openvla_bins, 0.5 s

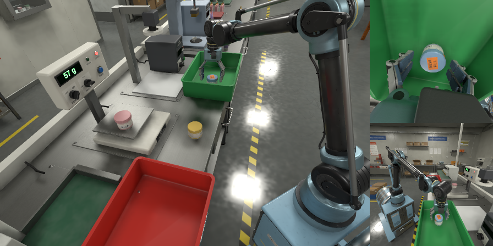R 148 -249 1114, 2 84 54, 95 16 -28, 94. Camera 636, -8 -73 -67

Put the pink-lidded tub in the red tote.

76 119 61 133 130 126 203
